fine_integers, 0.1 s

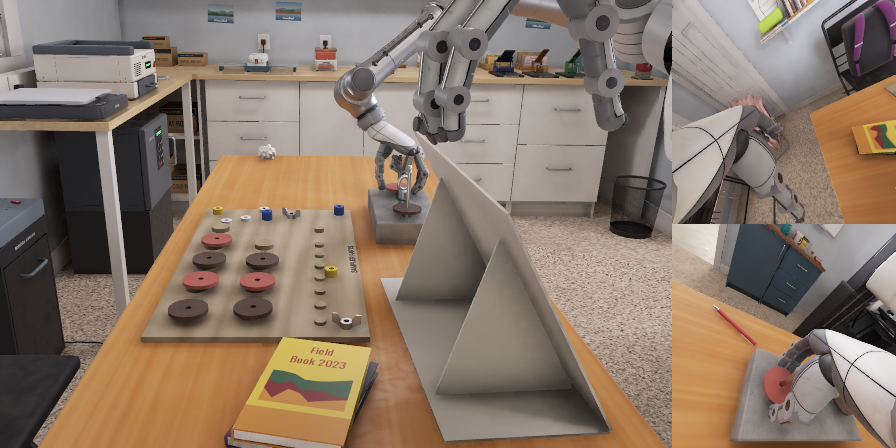R 345 -610 66, 0 0 -100, -82 57 0, 57, tips 13 14 134, 26 87 136, 7 87 136, -11 46 60. L 638 283 389, 0 0 -100, -100 0 0, 104, tips 9 10 133, 25 -112 135, 6 -113 135, -11 -113 131. Base. Camera 864 626 453, -27 -90 -34, -96 28 2
34512,-60994,6604,14486,-27876,3,5667,1258,1385,13374,2607,8684,13563,691,8662,13572,-1087,4624,6016,63804,28329,38851,22212,-22199,-37,10370,876,999,13307,2487,-11245,13485,649,-11258,13531,-1133,-11328,13127,0,0,0

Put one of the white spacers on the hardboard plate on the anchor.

34522,-60987,6632,14470,-27894,10,6269,1224,1186,13381,2607,9029,13563,688,9007,13572,-1086,4413,6740,63811,28320,38847,22215,-22204,-41,10370,876,999,13307,2487,-11245,13485,649,-11258,13531,-1133,-11328,13127,6,-3,-2
